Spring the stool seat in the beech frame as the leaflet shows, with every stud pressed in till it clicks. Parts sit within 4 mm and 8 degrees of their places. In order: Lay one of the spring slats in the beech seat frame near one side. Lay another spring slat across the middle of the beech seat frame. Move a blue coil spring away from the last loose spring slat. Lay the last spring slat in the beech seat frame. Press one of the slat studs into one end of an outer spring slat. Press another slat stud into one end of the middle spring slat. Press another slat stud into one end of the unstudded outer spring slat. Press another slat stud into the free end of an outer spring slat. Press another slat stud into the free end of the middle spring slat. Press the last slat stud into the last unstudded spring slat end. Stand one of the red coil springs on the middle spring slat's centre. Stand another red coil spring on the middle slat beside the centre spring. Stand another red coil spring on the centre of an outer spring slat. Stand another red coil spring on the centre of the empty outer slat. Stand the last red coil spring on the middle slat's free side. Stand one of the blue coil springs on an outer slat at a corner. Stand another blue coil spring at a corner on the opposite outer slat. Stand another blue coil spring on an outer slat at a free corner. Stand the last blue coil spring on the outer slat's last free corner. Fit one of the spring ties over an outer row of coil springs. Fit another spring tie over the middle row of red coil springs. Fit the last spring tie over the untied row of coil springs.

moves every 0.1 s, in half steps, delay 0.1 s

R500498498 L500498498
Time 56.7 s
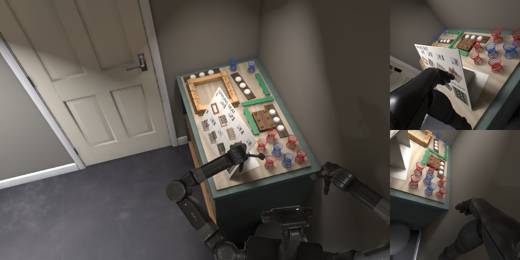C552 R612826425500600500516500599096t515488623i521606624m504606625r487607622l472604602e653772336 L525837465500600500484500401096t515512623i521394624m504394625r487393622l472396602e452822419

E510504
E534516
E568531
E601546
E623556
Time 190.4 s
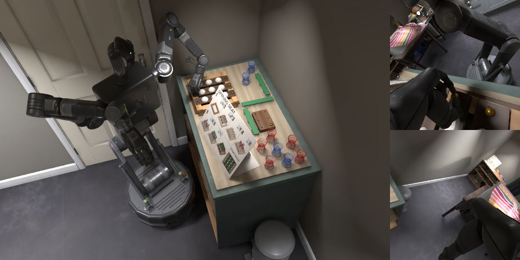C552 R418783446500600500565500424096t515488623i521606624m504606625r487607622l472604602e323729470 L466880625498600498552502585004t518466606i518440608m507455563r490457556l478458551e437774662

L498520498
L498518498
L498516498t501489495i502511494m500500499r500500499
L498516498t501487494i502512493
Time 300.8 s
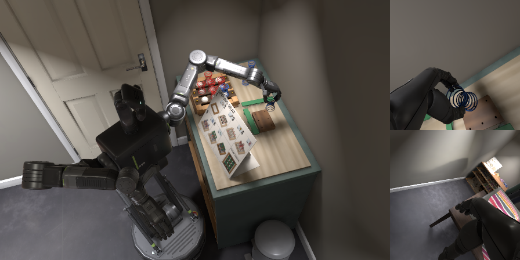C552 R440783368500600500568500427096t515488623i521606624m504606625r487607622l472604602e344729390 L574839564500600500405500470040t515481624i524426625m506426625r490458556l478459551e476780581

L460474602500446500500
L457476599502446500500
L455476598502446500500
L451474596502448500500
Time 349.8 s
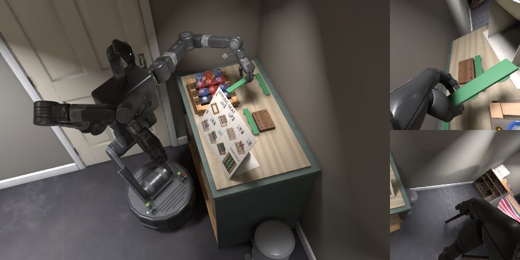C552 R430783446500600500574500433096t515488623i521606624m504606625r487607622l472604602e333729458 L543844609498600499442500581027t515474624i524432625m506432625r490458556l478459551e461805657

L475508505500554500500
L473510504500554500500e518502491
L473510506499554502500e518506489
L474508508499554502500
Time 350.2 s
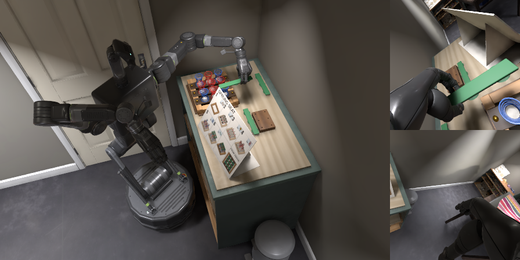C552 R430783446500600500574500433096t515488623i521606624m504606625r487607622l472604602e333729458 L538846611498600499476500597027t515474624i524432625m506432625r490458556l478459551e463805656

L474508508499554502500
L474510510500554500500
L474508510500554500500
L471508512502554501500
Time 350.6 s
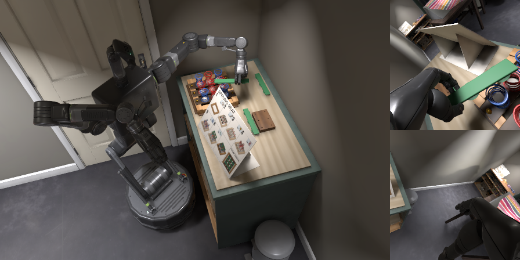C552 R430783446500600500574500433096t515488623i521606624m504606625r487607622l472604602e333729458 L533848613497600500513501599027t515474624i524432625m506432625r490458556l478459551e467804654

L471508512502554501500
L470510513501552503500
L470510515501552503500
L470510515502554501500
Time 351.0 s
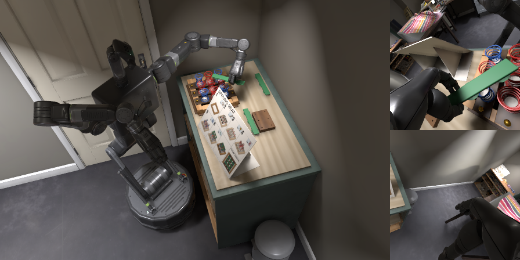C552 R430783445500600500574500433096t515488623i521606624m504606625r487607622l472604602e333729458 L527851616497600501548501588027t515474624i524432625m506432625r490458556l478459551e470803652

L469508517500554500500
L467508517500554500500
L467510519502554501500
L466510520502554501500e500506500
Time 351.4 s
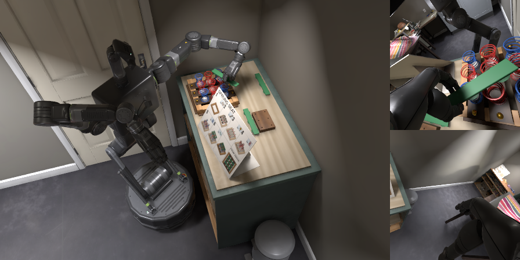C552 R430783446500600500574500433096t515488623i521606624m504606625r487607622l472604602e333729458 L521853620498600502577500564027t515474624i524432625m506432625r490458556l478459551e471802652

L463510522501554503500e494502504
L465508522501552503500e492496506
L470508522502548501500e491486508
L481504513500532500500e494488504
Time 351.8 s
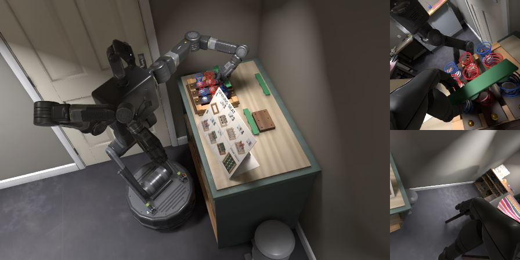C552 R430783446500600500574500433096t515488623i521606624m504606625r487607622l472604602e333729458 L514855625498600503595500532027t515474624i524432625m506432625r490458556l478459551e470802653

hold
hold
L501498496502500501500
hold
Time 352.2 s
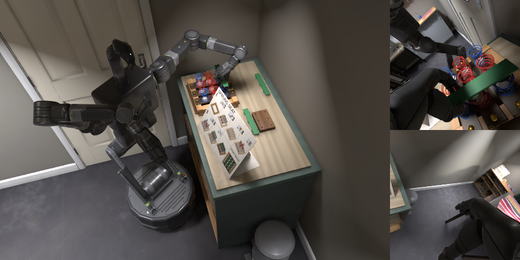C552 R430783446500600500574500433096t515488623i521606624m504606625r487607622l472604602e333728458 L512856626499600503597500523027t515474624i524432625m506432625r490458556l478459551e469800653

L501498498
L498500499503502499500
L498506499504502499500
L498510499e504490499
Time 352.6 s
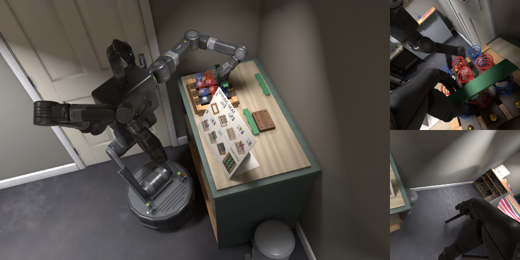C552 R430783446500600500574500433096t515488623i521606624m504606625r487607622l472604602e333728458 L512856626499600505598500521027t515474624i524432625m506432625r490458556l478459551e469800653

L501512498e504486499
L501514498e505492497
L501516496
L499514497
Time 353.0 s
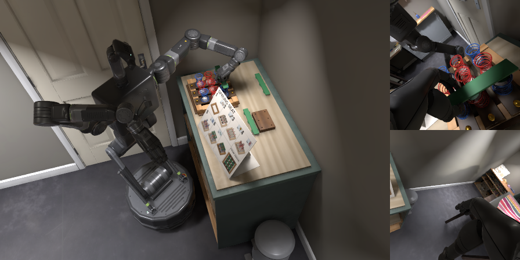C552 R430783445500600500574500433096t515488623i521606624m504606625r487607622l472604602e333729458 L512859627499600506598500521027t515474624i524432625m506432625r490458556l478459551e469798653

L499512497
L499510497
L501506498
hold
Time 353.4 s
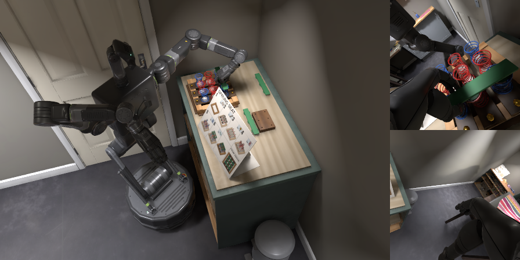C552 R430783446500600500574500433096t515488623i521606624m504606625r487607622l472604602e333729458 L512862627499600506598500521027t515474624i524432625m506432625r490458556l478459551e470798653

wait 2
Lt501490498i499505499m500505499
Lt500499500i500501500m500501500
Lt500501500i500499500m500499500
Lt500501500i500498500m500498500
Lt500501500i500498500m500498500
Lt500502500i500497500m500497500
Lt500507500i500494500m500494500r500500503l500500502
Lt500506500r500501504l500501503
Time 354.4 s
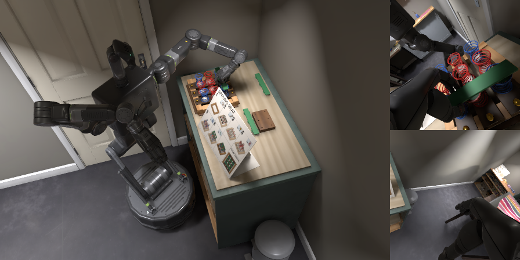C552 R430783446500600500574500433096t515488623i521606624m504606625r487607622l472604602e333729458 L512862627499600506598500521033t515477624i524429625m507429625r490458556l478459551e470798653

Lr500503505l501502506
Lr500501505
Lr500501504l500500503
Lr500499503l500500502
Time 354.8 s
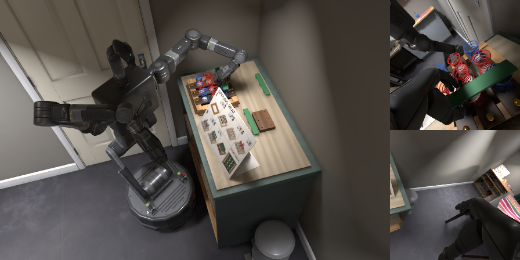C552 R430783446500600500574500433096t515488623i521606624m504606625r487607622l472604602e333729458 L512862627499600506598500521043t515482624i524424625m507424625r490460562l479461557e470798653

Lr500500502l500500502
L499494496r500500502
L502484494
L504468489
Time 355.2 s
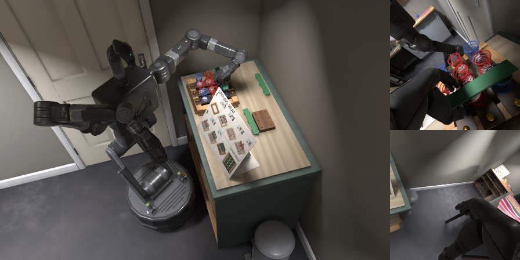C552 R430783446500600500574500433096t515488623i521606624m504606625r487607622l472604602e333729458 L512862627499600506598500521044t515483624i524424625m507424625r490460566l479460559e470798653

L514460471500494500500
L526460441500484500500
L539470418499470497500
L544484403499460497500
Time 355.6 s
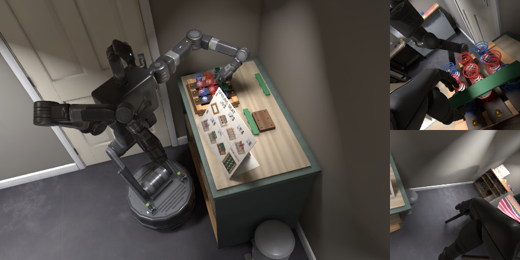C552 R430783446500600500574500433096t515488623i521606624m504606625r487607622l472604602e333729458 L516855619499600505596500528044t515483624i524424625m507424625r490460566l479460559e472798651

L550496397499456497500
L556504392499460497500
L569508403497476497500
L584514422497498497500
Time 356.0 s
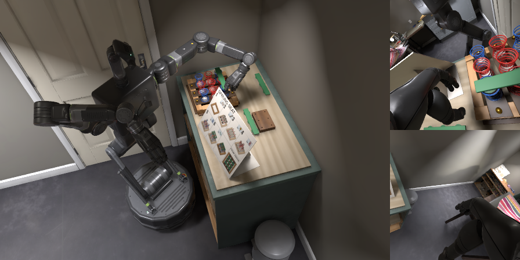C552 R430783445500600500574500433096t515488623i521606624m504606625r487607622l472604602e333729458 L527855599499600504585498553044t515483624i524424625m507424625r490460566l479460559e482797643

L586532450496522499500e575496400
L575558470496538499500
L556576484496542499500
L532590492498540499500
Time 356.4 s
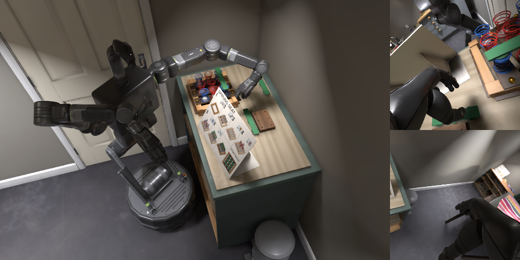C552 R431783445500600500574500433096t515488623i521606624m504606625r487607622l472604602e333729458 L542863590500600501592500540044t515483624i524424625m507424625r490460566l479460559e496797624

L516584495498530499500
L508570496501518498500
L503546497501508498500
L499522497
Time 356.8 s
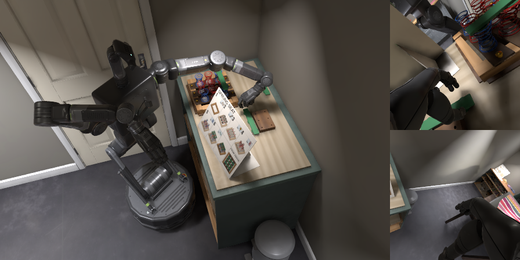C552 R431784445500600500574500433096t515488623i521606624m504606625r487607622l472604602e333729458 L546879589499600501597500523044t515483624i524424625m507424625r490460566l479460559e502805609

L498504499
hold
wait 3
L498496499
L497494501
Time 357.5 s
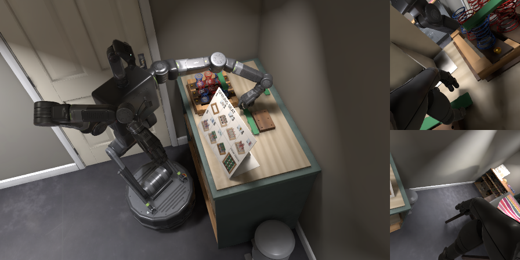C552 R430783445500600500574500433096t515488623i521606624m504606625r487607622l472604602e333729458 L546880589500600501597500523044t515483624i524424625m507424625r490460566l479460559e503807608

hold
hold
hold
L496514499t500499500i500501500m500501500
L496532499498500499500
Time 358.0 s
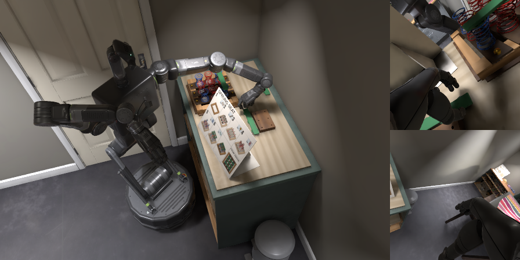C552 R430783445500600500574500433096t515488623i521606624m504606625r487607622l472604602e333729458 L546880589500600501597500523044t515483624i524424625m507424625r490460566l479460559e503806608

L496538499
L498532499
L500524500
L498518499
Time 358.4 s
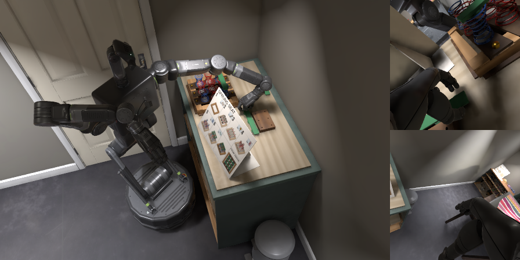C552 R431783445500600500574500433096t515488623i521606624m504606625r487607622l472604602e333729458 L546887589500600500597500523042t515482624i524425625m507425625r490460566l479460559e503810606

L498510499
L498506499
hold
hold
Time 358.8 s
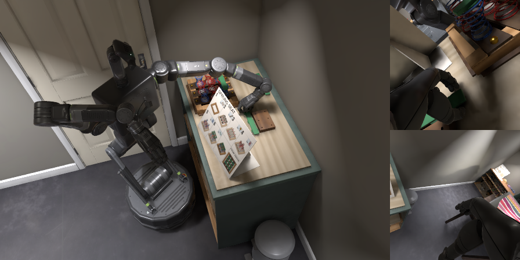C552 R431783445500600500574500433096t515488623i521606624m504606625r487607622l472604602e333729458 L546890589500600500597500523042t515482624i524425625m507425625r490460566l479460559e503812604

hold
Lt500497500i500503500m500503500
Lt500492500i500508500m500508500
Lt500497500i500501500m500501500
Lt500493499i500503499m500503499r500500498l500500499
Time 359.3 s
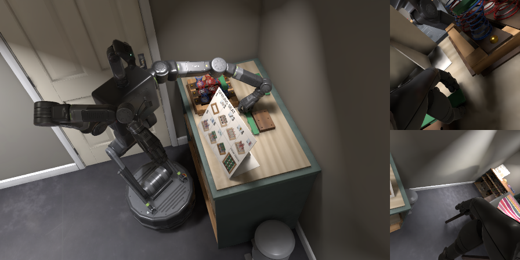C552 R430783445500600500574500433096t515488623i521606624m504606625r487607622l472604602e333729458 L546890589500600500597500523036t515479624i524428625m507428625r490460566l479460559e503813603

Lt501489498i499505499m500505499r500500497l500500497
Lt501488498i499507499m500506499l501500497
L496496499r500500497
L490498497i500506499m499506498r500500497l501499498
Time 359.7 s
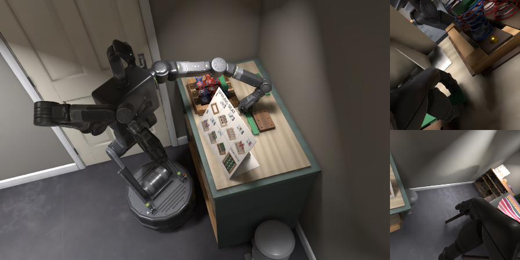C552 R431783445500600500574500433096t515488623i521606624m504606625r487607622l472604602e333729458 L546890589500600500597500523028t515474624i523430625m507430625r491460564l478460557e503813603

L480498496l500500498e499482523
L472498495t500490497r499500497l500500498e495478534
L466496493l500500498
L465496491r500499497l500499498
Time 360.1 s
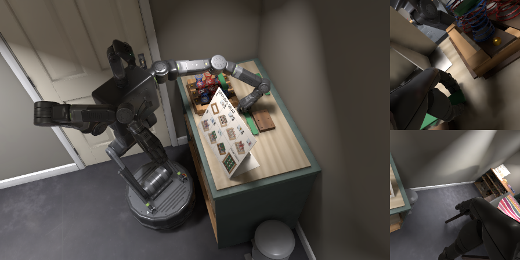C552 R431783445500600500574500433096t515488623i521606624m504606625r487607622l472604602e333729458 L543890588500600500597500522028t515474624i524431625m506431625r490460560l479460554e502810608

L465496491
L469498492
L475498494r500499499l500499498
L485496495
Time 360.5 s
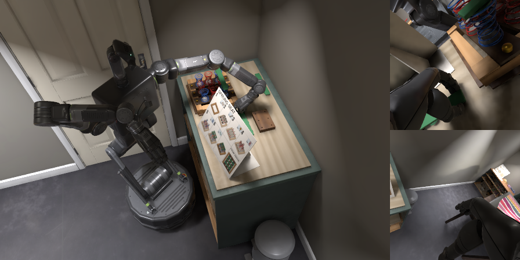C552 R430783445500600500574500433096t515488623i521606624m504606625r487607622l472604602e333729458 L537890587500600500597500523028t515474624i524431625m506431625r490459558l479459552e500807615

L492496498
Lr499499499
hold
hold
Lt500495499i500503499m500503499
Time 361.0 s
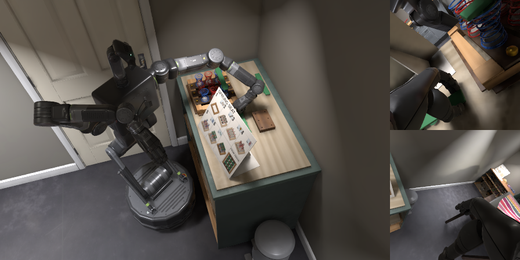C552 R430783445500600500574500433096t515488623i521606624m504606625r487607622l472604602e333729458 L535890586500600500597500523028t515474624i524431625m506431625r490458556l478458551e499806617

Lt501500500i500501500m500501500r501500500
Lt500501500i500499500m500499500
Lt500501500i500498500m500498500
Lt500502500i500497500m500497500
Lt500502500i500497500m500497500
Lt500506500i500495500m500495500r499501504l501502502
Ll500502505
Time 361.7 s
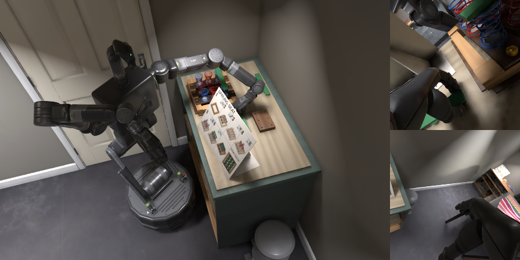C552 R430783445500600500574500433096t515488623i521606624m504606625r487607622l472604602e333729458 L535890586500600500597500523034t515477624i524428625m506428625r491458556l478458551e499807617

Li500497500r500503504l500501504
Lr500501505l500501503
L498496499l500500502
L498494499r500499503
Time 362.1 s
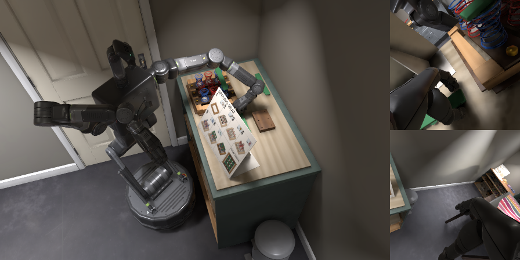C552 R430783445500600500574500433096t515488623i521606624m504606625r487607622l472604602e333729458 L535890586500600500597500523043t515482624i524424625m506424625r490460562l478460555e499807617

L499482497r500500502l500500502
L499464497r500500502
L504454482l501500502
L509456459
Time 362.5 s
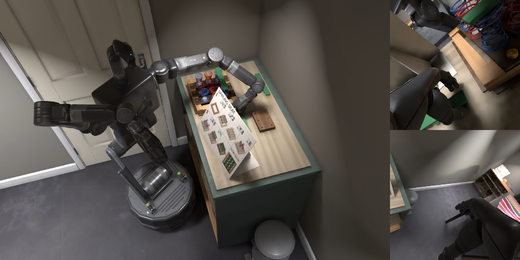C552 R431783445500600500574500433096t515488623i521606624m504606625r487607622l472604602e333729458 L535887586500600500597500523043t515482624i524424625m506424625r490460565l478461558e499805618

L514470437
L515486435l500500501
L512496451
L506498475
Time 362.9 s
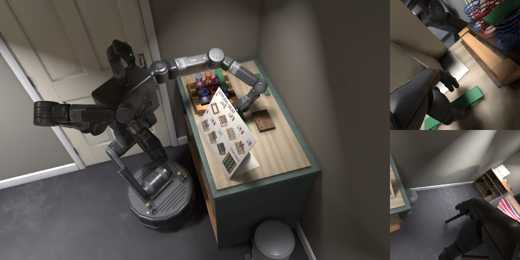C552 R430783445500600500574500433096t515488623i521606624m504606625r487607622l472604602e333729458 L538881577500600500597500523043t515482624i524424625m506424625r490460566l479460559e501805612

hold
hold
hold
L496518501500498500500
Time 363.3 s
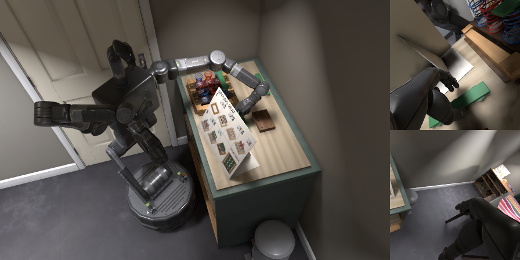C552 R431783445500600500574500433096t515488623i521606624m504606625r487607622l472604602e333729458 L539881574500600500597500523043t515482624i524424625m506424625r490460566l479461559e502805610

L495536503
L496542501e502514486
L498534499
L498524499
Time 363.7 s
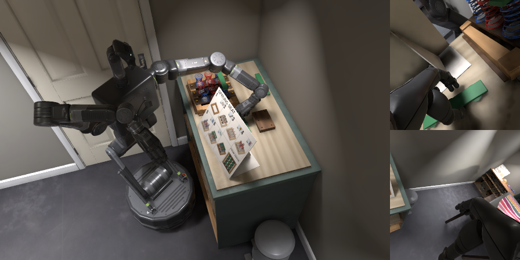C552 R430784445500600500574500433096t515488623i521606624m504606625r487607622l472604602e333729458 L538887574500600500597500523043t515482624i524424625m506424625r490460566l479461559e502808608

L497518501
L498508499
hold
hold
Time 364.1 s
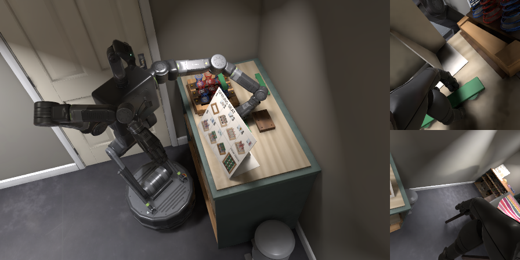C552 R430783445500600500574500433096t515488623i521606624m504606625r487607622l472604602e333729458 L538891574500600500597500524043t515482624i524424625m506424625r490460566l479461559e503809606

hold
Lt500495500i500505500m500505500
Lt500489500i500511500m500511500
Lt500489500i500512500m500512500
Lt500496500i500504500m500503500
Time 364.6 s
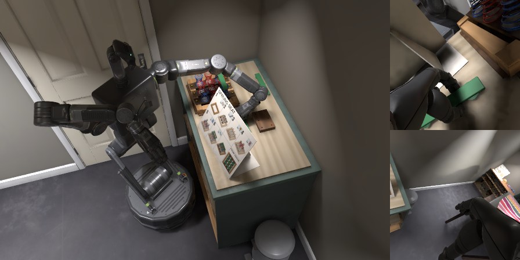C552 R430783445500600500574500433096t515488623i521606624m504606625r487607622l472604602e333729458 L538891574500600500597500524030t515476624i524431625m506431625r490460566l479461559e503809606

Lt500495499i499500499m500501499r500500499
Lt501487496i499503498m500503497r500500497l500500498
Lt502481494i499508497m500508496l501500497
Li499509498r500500497
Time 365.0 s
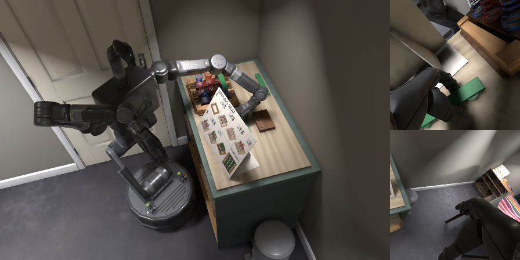C552 R431783445500600500574500433096t515488623i521606624m504606625r487607622l472604602e333729458 L538891574500600500597500524028t515474624i524431625m506431625r490460564l478460558e503809606

L498496499i499510498m499510497r500500497l501499498
L498492499r500500497l500500498
L498480499r500500497l500500498
L498464499t501483495r500500497l500500498
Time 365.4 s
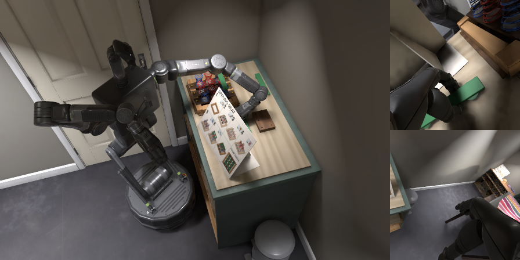C552 R431783445500600500574500433096t515488623i521606624m504606625r487607622l472604602e333729458 L538890574500600500597500523027t515474624i524432625m506432625r490460561l479460555e503809607

L497442501
L494420504t501482495r500499498l500499498
L487402515
L478388529e478450562
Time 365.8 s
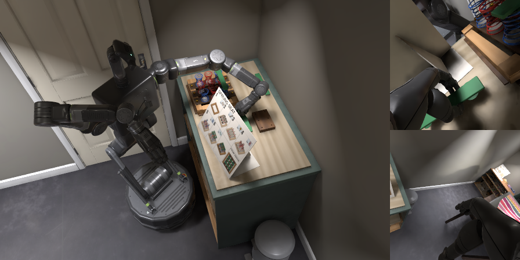C552 R431784445500600500574500433096t515488623i521606624m504606625r487607622l472604602e333729458 L538878575500600500597500523027t515474624i524432625m506432625r490459558l479459553e502805611

L466386546m500509497r499499499l500499498e464456579
L454396563497500501500e452470590
L442414580
L435428590r500499499
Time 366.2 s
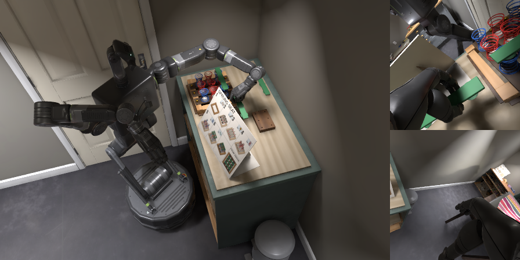C552 R430784445500600500574500433096t515488623i521606624m504606625r487607622l472604602e333729458 L531857585501600499597500523027t515474624i524432625m506432625r490458557l478458551e495797626

L431440595
L431444597500500500500
L439454583
Re500500500 L456466559499500502500e448494544
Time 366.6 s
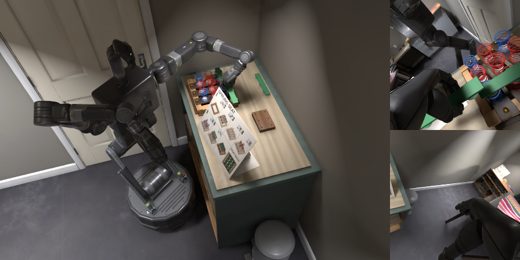C552 R430783446500600500574500433096t515488623i521606624m504606625r487607622l472604602e333729458 L517846604501600498597499523027t515474624i524432625m506432625r490458556l478458551e480797644

Re500500500 L470474541e464478526
L465470550499500502500e452460531
L452460569e433444539
L437454589e415432542
